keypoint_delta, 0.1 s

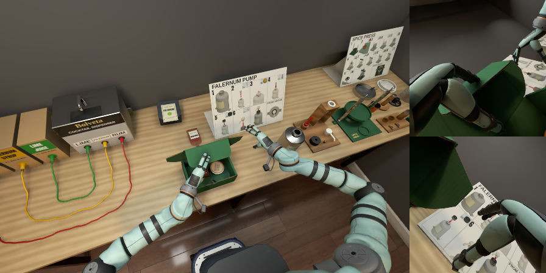R 250 776 460, -36 77 53, -43 -64 64, 81, tips 13 -11 103, 18 89 104, 3 90 105. L 34 748 307, 32 57 76, -23 82 -52, 81, tips 13 11 103, 18 -81 107, 3 -91 105. Base. Camera 1797, 4 86 51, 100 -5 0

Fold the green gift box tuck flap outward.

R499500501500501500500501500t500500501i500499500m500500500 L490503510499510480509520490t500500501i499496499m500501500 B500500500
